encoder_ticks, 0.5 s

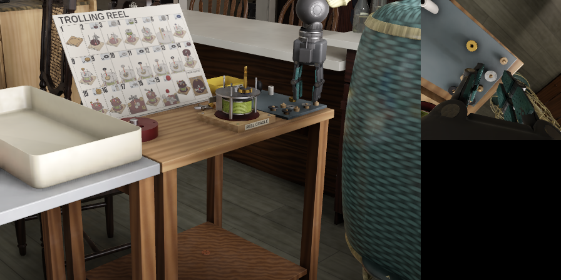R joints 163 47 15 134 -63 -58 122, 510 -305 50, 0 0 -100, -96 -30 0, 40. Torso joints 438. Camera -363 1101 473, 62 -71 -33, -75 -66 1
3901,2582,2220,3576,1336,1387,3433,40,438

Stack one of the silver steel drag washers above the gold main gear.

3883,2586,2217,3583,1312,1403,3448,40,439
